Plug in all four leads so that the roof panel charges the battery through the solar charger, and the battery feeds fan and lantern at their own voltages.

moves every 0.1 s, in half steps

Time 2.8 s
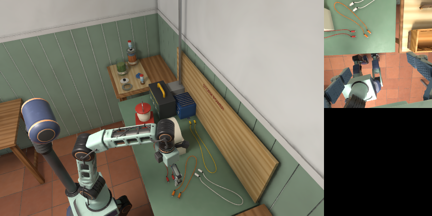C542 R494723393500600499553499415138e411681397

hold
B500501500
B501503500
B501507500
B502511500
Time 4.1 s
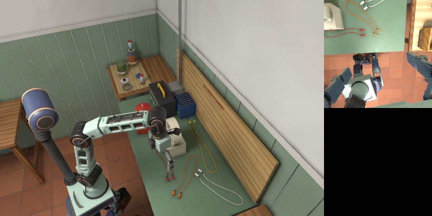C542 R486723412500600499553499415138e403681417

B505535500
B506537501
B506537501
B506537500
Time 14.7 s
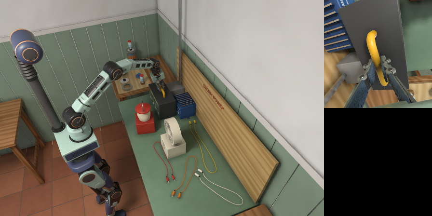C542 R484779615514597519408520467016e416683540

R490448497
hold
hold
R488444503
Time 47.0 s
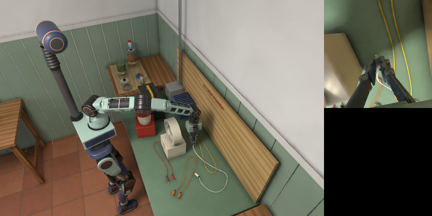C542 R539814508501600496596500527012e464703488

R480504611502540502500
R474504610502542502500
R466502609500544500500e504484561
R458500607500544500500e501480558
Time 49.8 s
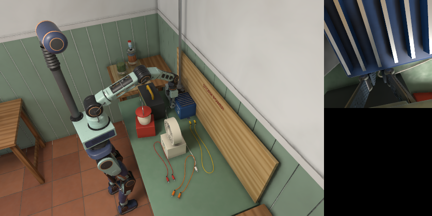C542 R505816603496600499532500405012e459699549

R520500506
R529500509
R537500511
R537500513
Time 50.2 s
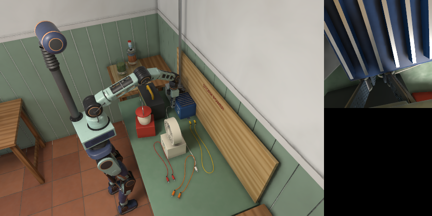C542 R506816604496600498533499406012e459702550

R529502511502500498500
R519502508
R510502505
R504502502
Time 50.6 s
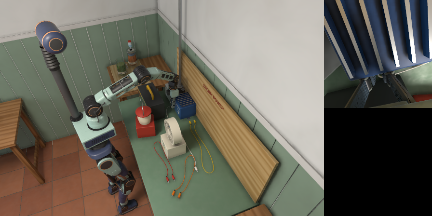C542 R507816604498600498533499406012e459700550

R500502500
hold
hold
R508500503
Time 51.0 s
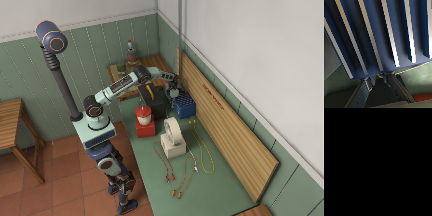C542 R507816604498600498533499406012e459699550

R516498505
R525498510
R533498513
R535496513
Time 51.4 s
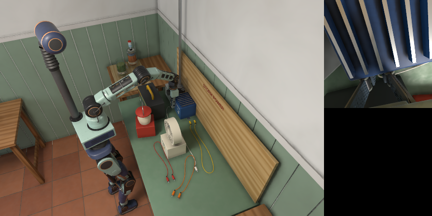C542 R507816604497600498533499406012e459701551

hold
R521498508
R508498505
R502498502
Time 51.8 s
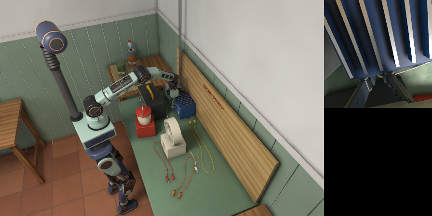C542 R507816604498600498533499406012e459700550

R498498500
hold
hold
R506500503
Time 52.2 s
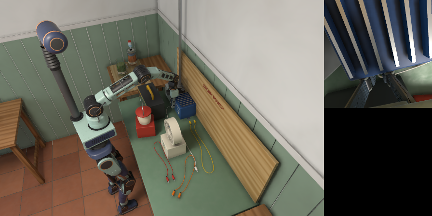C542 R507816604498600498533499406012e458699550

R514500505
hold
R514500505500500504518
R508500505
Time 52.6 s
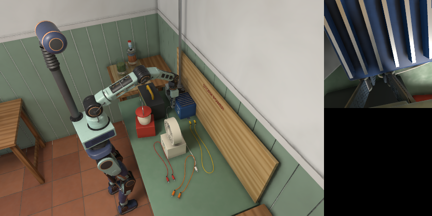C542 R507816604498600499533499406015e459700550

R502500502
hold
R497496510
R498476502498502502500
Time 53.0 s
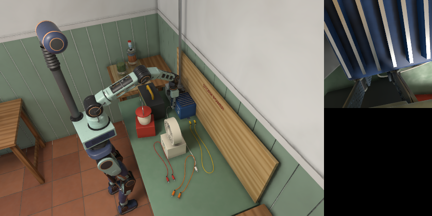C542 R506815604497600499533500406030e459699549

R499456486498502500500
R502458456500504498500e498456462
R503478428500508498500
R507496406500514498500
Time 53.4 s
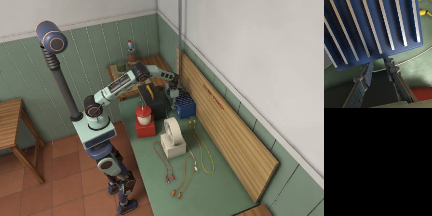C542 R507808592499600499528500404030e458690542

R508504396500518498500
R512506389500522498500
R520504389500526498500
R528502392500528498500
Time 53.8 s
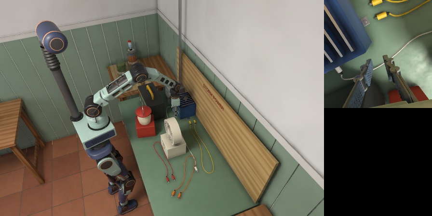C542 R511809569501600500511500401030e457683530

R534500393500530498500
R540500395498530498500e507498446
R546500396498532498500e509506449
R550502398500534498500
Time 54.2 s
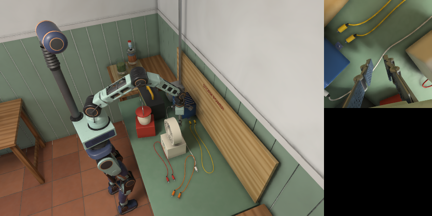C542 R518809549502600500491500400030e458682519

R551502400500534498500
R551500402498534498500
R551500400498534498500
R549502400498534498500
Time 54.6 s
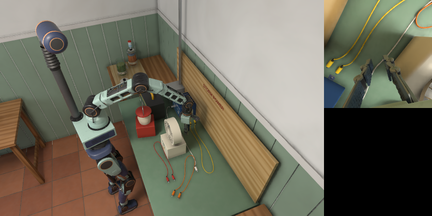C542 R530809527503600499465500406030e461686510

R545502400498536498500
R538502397498536498500
R534502393498536496500
R526502392498536496500e504522456
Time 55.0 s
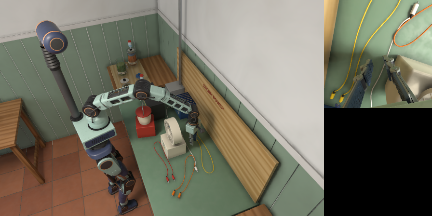C542 R540810501504600497438500422030e463692502

R518502389496538498500e502522456
R512502391496538498500
R506504390496536498500
R502504392496536496500
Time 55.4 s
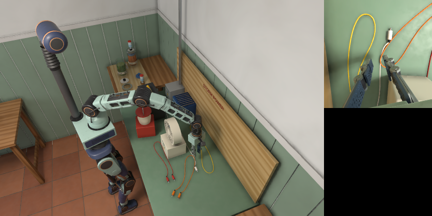C542 R542810477505600494419500442030e463697493

R499504398496536498500
R496504415496530498500
R498502440496520498500
R497500468496510500500
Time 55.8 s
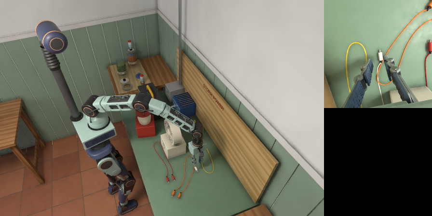C542 R541811461505599491409500458030e463701487

R499500492498504500500
hold
hold
R498512502500508500493
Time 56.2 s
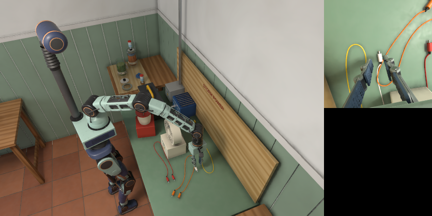C542 R541811460504599490408500461030e463701487

R493528505500514500500
R493544507500514500500
R493554505500510500500
R496548502
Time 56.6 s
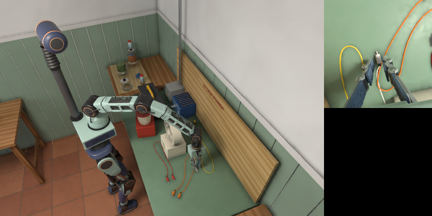C542 R540821461503599490405500469023e465706488

R500536500500502500494
R502516500
R504506502
R516498505
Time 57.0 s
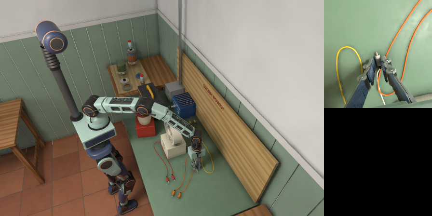C542 R540824462503599490405500470017e466710488

R523500508
R518508506
R506514503
hold
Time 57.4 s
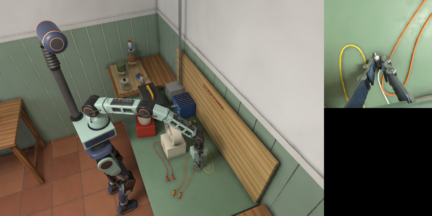C542 R544826463503599490405500470017e467714489

hold
R500502498500500500483
hold
hold
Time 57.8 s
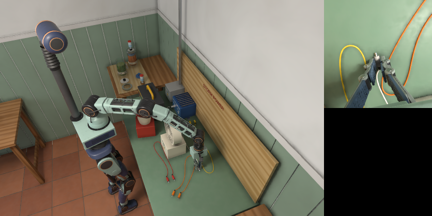C542 R543826463503599490405500470013e467715489

hold
hold
hold
hold
hold
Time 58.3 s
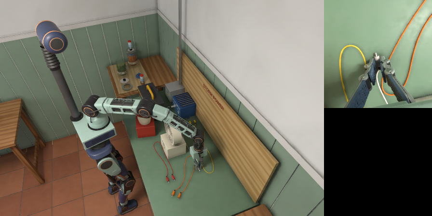C542 R543826463503599490405500470012e467714489

R501474508
R502448520
R504436549
R505448575500500502500
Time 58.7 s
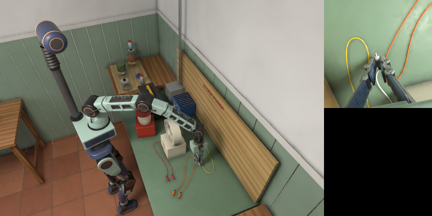C542 R544817468504599490405500470012e466706492

R505460595500498504500
R500470604500496504500e497468550
R490476610500492502500
R482478607500490502500
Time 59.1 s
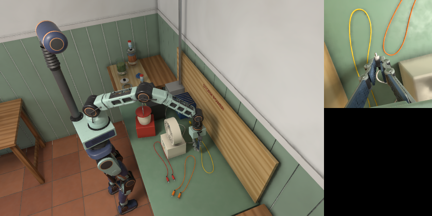C542 R543809493502599489406499465012e465698503

R472482604502486502500
R467486601502480502500
R459488599500478502500
R455488600500476502500
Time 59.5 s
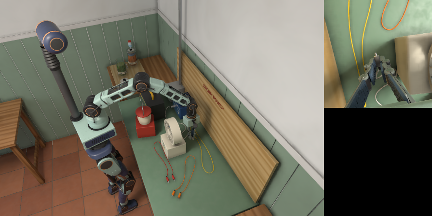C542 R535806515503599489412498452012e462688514

R451490598500474502500
R451490596500472502500e477466536
R451490596500472502500e477470534
R451488600500472502500
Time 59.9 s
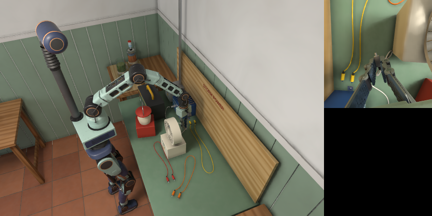C542 R524804536505599490424497435012e456680524

R453488600500472502500
R455488600500470502500
R455488600500470502500
R457486600500472502500
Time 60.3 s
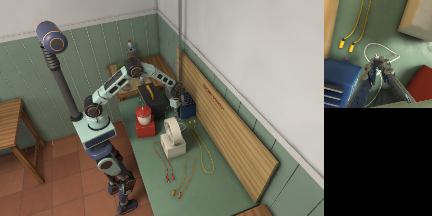C542 R514801558506599490441496420012e451675534

R459488601500474502500
R462492603500474502500e484498539
R462494603500476500500e488504539
R463496601500478500500
